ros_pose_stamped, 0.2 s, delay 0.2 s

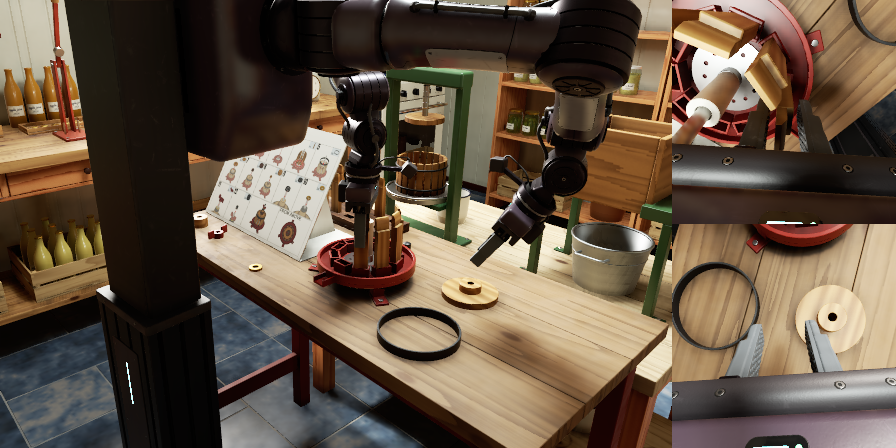R 371 -312 131, -15 54 -83, 97 26 0, 39. L 292 -92 120, -1 0 -100, -85 -52 1, 25. Base. Camera -487 -757 564, 67 64 -38, 69 -73 1
right_pose: {position: {x: 0.3712, y: -0.3120, z: 0.1313}, orientation: {x: -0.583, y: -0.758, z: -0.176, w: 0.232}}
right_gripper: {position: 0.0395}
left_pose: {position: {x: 0.2917, y: -0.0917, z: 0.1196}, orientation: {x: 0.873, y: -0.488, z: -0.003, w: 0.004}}
left_gripper: {position: 0.0254}
base: {forward: 0.0000, left: 0.0000, turn_left: 0.000}

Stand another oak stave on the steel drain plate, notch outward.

right_pose: {position: {x: 0.3714, y: -0.3123, z: 0.1310}, orientation: {x: -0.583, y: -0.758, z: -0.176, w: 0.232}}
left_pose: {position: {x: 0.2924, y: -0.0923, z: 0.1512}, orientation: {x: 0.873, y: -0.488, z: -0.004, w: 0.004}}
base: {forward: -0.0001, left: 0.0001, turn_left: 0.000}
